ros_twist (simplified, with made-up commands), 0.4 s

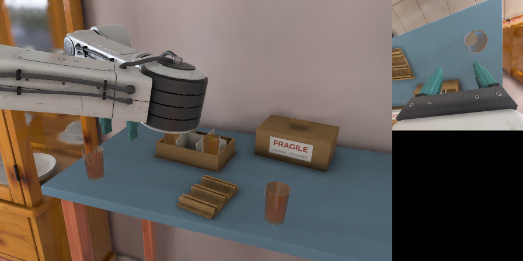R 753 -22 124, 1 0 -100, 2 100 0, 72. Base. Camera 136 -533 461, 83 40 -39, 43 -90 0

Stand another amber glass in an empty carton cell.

twist: {linear: {x: -0.094, y: 0.118, z: -0.023}, angular: {x: 0.00, y: 0.00, z: 0.00}}
gripper: {position: 0.072}
cmd_vel: {linear: {x: 0.000, y: 0.000}, angular: {z: 0.000}}
